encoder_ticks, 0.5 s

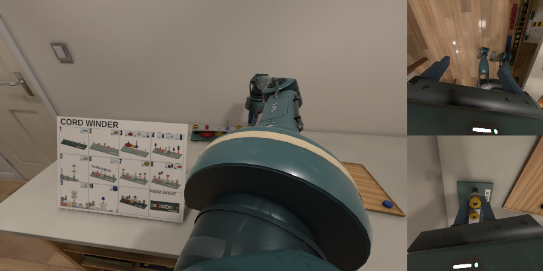R joints 41 97 -71 28 -61 82 72, 130 -823 95, 1 1 -100, -61 79 0, 26. L joints -2 124 33 118 -46 96 -139, 306 294 338, 0 0 -100, 0 -100 0, 110. Torso joints 343. Base. Head -66 34. Camera 65 -80 489, 34 -75 -56, -91 -41 0
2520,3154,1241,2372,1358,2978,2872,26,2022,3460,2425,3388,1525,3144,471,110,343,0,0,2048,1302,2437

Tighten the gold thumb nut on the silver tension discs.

2599,3154,1196,2381,1324,2981,3252,16,2021,3459,2425,3390,1524,3142,472,110,344,0,0,2048,1302,2437
